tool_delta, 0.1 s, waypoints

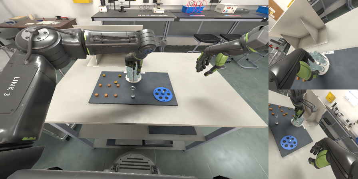R 293 245 325, 0 100 0, -47 0 88, 16, tips 15 31 124, 22 62 125, 4 62 125, -13 62 121, -28 65 109. L 8 332 447, 0 100 0, 45 0 -90, 18, tips 15 -23 125, 16 -70 125, 7 -43 74, -10 -40 65, -21 -39 59. Base. Head 2 48. Camera 1274, 0 74 67, 100 0 0

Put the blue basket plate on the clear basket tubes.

R526516509501501511512t500494500i499506500m500506500r500506501l501506500 L500500488500500500499t500501500i500500500m500499500r500500500l500500500 B500500500 E497499
